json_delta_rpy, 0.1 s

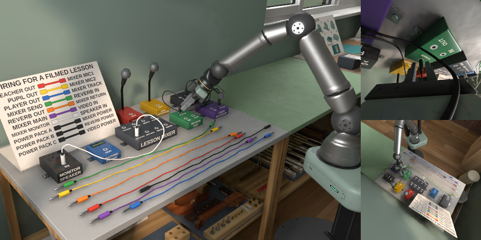R 534 -419 64, 63 -16 -76, 24 97 0, 24. Base. Camera 994 938 687, -28 -86 -43, -95 30 3

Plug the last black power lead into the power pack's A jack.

{"arm": {"position": {"x": -6.6, "y": 1.3, "z": 11.7}}}
